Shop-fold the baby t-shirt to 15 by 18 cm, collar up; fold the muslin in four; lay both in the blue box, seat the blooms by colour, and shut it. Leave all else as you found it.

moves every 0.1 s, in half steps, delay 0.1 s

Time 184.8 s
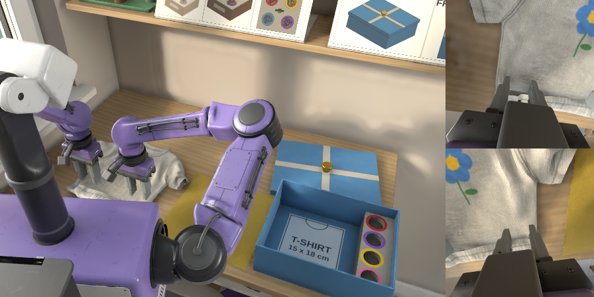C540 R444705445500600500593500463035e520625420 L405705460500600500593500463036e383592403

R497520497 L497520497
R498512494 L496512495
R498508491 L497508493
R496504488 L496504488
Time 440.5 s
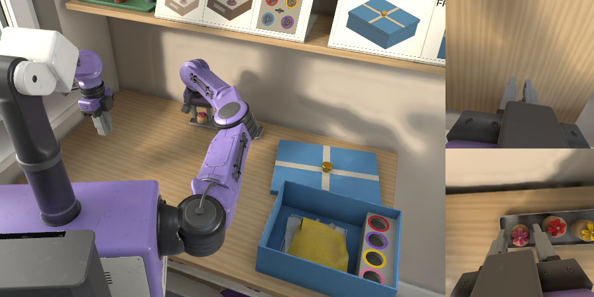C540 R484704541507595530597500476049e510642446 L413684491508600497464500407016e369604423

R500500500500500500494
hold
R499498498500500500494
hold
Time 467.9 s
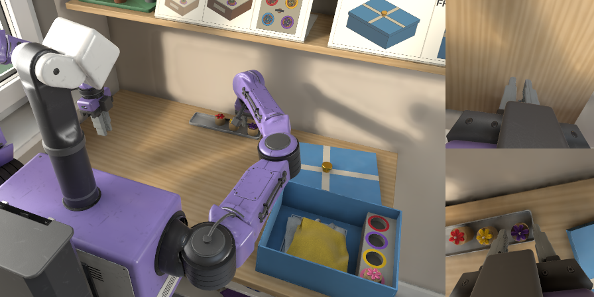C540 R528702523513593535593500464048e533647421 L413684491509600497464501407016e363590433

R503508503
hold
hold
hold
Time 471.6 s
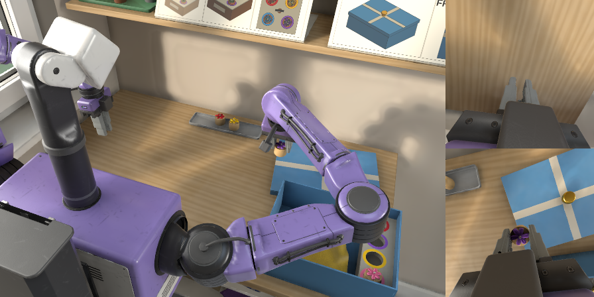C540 R547680467514592536593500464034e567640369 L413684491509600497464501407016e363590433

R579474385
R580478386
R579486387
R579492387
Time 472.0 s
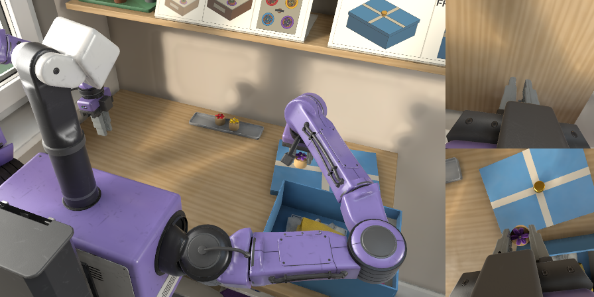C540 R558676450514592536593500464034e568645351 L413684491509600497464501407016e363590433

R579498385
R582498382
R585500379
R587500378
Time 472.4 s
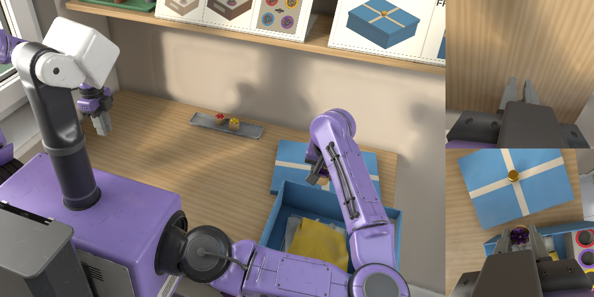C540 R570676433513592536593500464034e564654335 L413684491509600497464501407016e363590433

R586502381e460552416
R583502386e460544425
R578502393
R571500404
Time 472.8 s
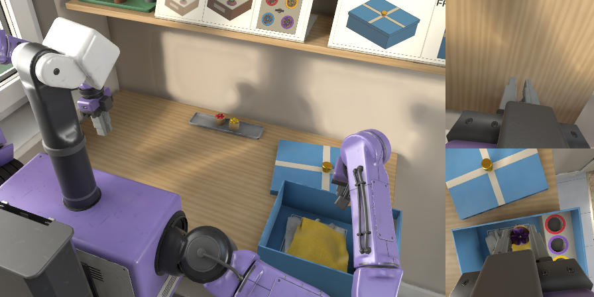C540 R582676416513593535593500464034e559662323 L413684491509600497464501407016e363590433

R560500418
R550502431
R541508443
R535512451
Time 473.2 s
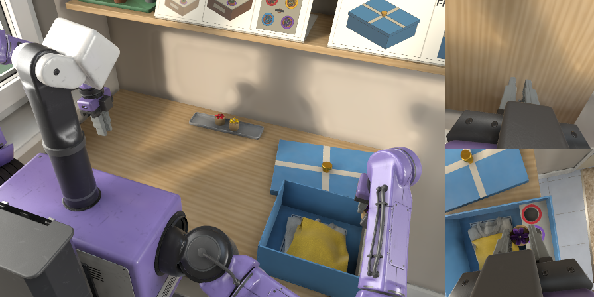C540 R590676405513593535593500464034e554665318 L413684491509600497464501407016e363590433

R528518462
R520522471
R512526483
R507528492
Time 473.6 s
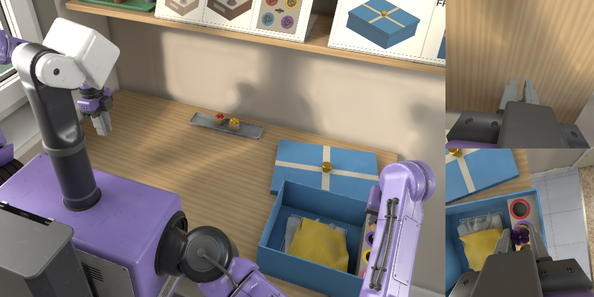C540 R594679400513593535593500464034e552668315 L413684491509600497464501407016e363590433

R503530497
R502532499
R500528500
R500524500
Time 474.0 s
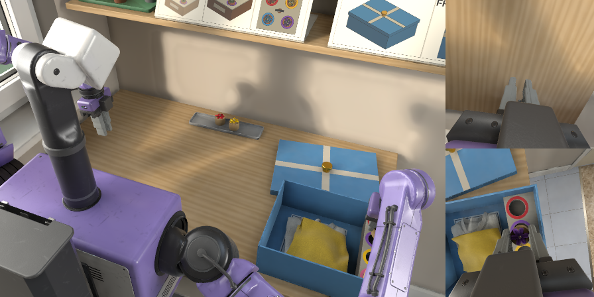C540 R595683399514593535593500464034e551669314 L413684491508600497464501407016e363590433

hold
hold
hold
R499502498
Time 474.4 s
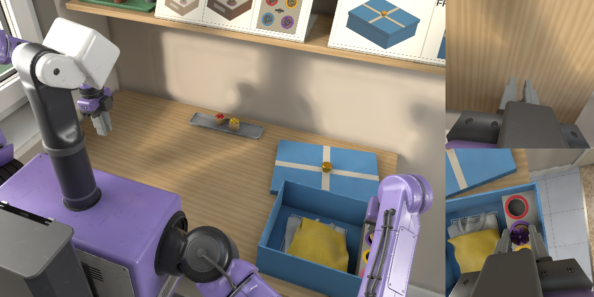C540 R595685399514593535593500464034e550670314 L413684491508600497464501407016e363590433

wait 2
R500502500
R500504500
R501508502
R500512503
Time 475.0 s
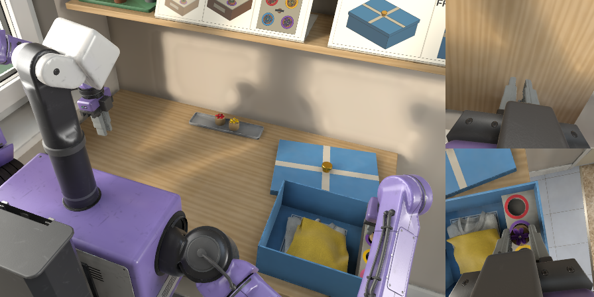C540 R594686399514593535593500464034e550670313 L413684491508600497464501407016e363590433

R500514503
R498514501
R500514500
R500514500
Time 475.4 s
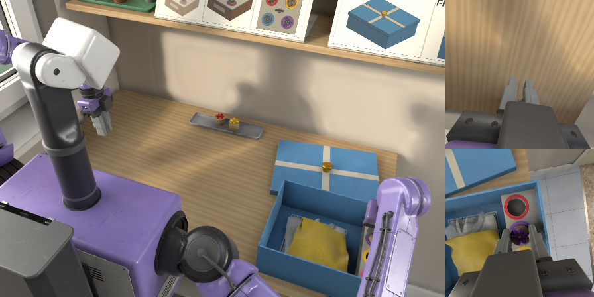C540 R594688399514593535593500464034e550671313 L413684491509600497464501407016e363590433

R500512500
R500510500
hold
hold
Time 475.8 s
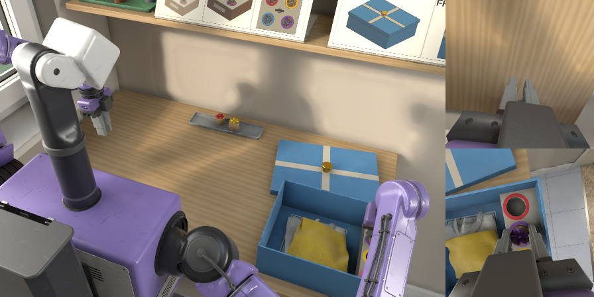C540 R595690399513593535593500464034e549671313 L413684491509600497464501407016e363590433

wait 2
R500502500
R500506500
R500510500
R499512498
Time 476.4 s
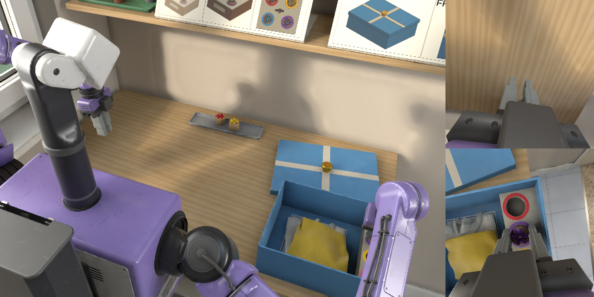C540 R595690399514593535593500464034e549671313 L412684491509600497464501407016e363590433

R500516500
R500518500
hold
hold
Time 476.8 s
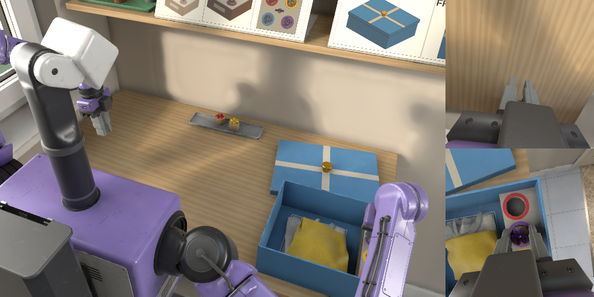C540 R595690399514592536593500464034e549672312 L412684491509600497464501407016e363590433

hold
R500514500
R500512500
R500508500
R500502500
R500500500
R500498500
hold
